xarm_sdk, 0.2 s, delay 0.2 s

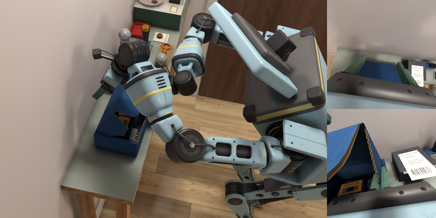R 640 23 110, 91 -3 -42, -4 -100 -1, 2. L 718 152 236, 53 -6 -85, -9 -100 2, 87. Base. Camera 425 944 1093, 7 -65 -76, -98 -19 7
right.set_servo_cartesian([639.6, 23.3, 109.5, -179.3, -65.4, -2.7])
right.set_gripper_position(17)
left.set_servo_cartesian([718.2, 152.4, 235.6, 178.7, -32.1, -4.5])
left.set_gripper_position(671)
base.move(0.0, 0.0, 0.0)

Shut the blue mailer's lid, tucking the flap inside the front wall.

right.set_servo_cartesian([639.7, 23.2, 108.5, -177.9, -65.3, -3.9])
right.set_gripper_position(4)
left.set_servo_cartesian([751.2, 154.9, 163.9, 180.2, -29.2, -0.5])
left.set_gripper_position(692)
base.move(0.0, 0.1, 0.0)
